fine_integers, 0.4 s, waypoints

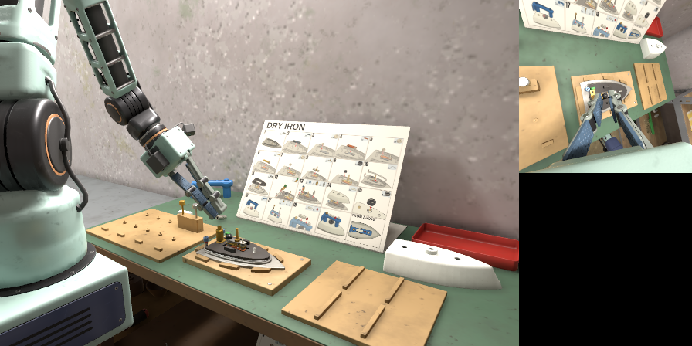R 411 75 953, 33 -53 -78, 8 -81 58, 16. Base. Camera -108 -480 1204, 75 62 -23, 63 -78 -2
41124,7451,95254,25040,2375,3903,1577,0,0,0

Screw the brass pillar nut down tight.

41236,7205,95191,23853,11443,822,1580,-1,-2,0
